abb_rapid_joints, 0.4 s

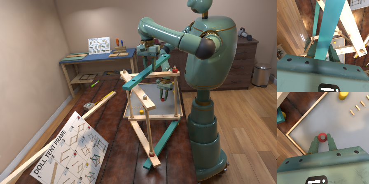R joints 62 1 -105 92 -155 70 24, 322 126 87, 19 33 -93, 87 -49 0, 28. L joints 128 74 -105 103 -128 138 42, 372 427 464, 0 0 -100, 90 -43 0, 37. Torso joints 546. Base. Camera 284 1340 825, 16 -86 -48, -99 -12 -12
T_ROB_R: MoveAbsJ [62.2,1.2,-105.4,91.6,-154.9,70.3,24.0], vmax, fine, tool0;
T_ROB_R: g_MoveTo 27.9;
T_ROB_L: MoveAbsJ [127.8,74.3,-105.2,102.7,-128.2,137.6,41.8], vmax, fine, tool0;
T_ROB_L: g_MoveTo 36.7;
Set_torso [546.0];
Set_base [0.0,0.0,0.0];

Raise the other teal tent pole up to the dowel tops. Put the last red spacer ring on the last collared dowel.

T_ROB_R: MoveAbsJ [62.2,0.7,-105.6,91.4,-155.1,70.6,24.2], vmax, fine, tool0;
T_ROB_R: g_MoveTo 0.0;
T_ROB_L: MoveAbsJ [128.1,75.0,-105.3,102.9,-128.5,137.8,41.2], vmax, fine, tool0;
T_ROB_L: g_MoveTo 26.7;
Set_base [-5.6,8.5,0.0];
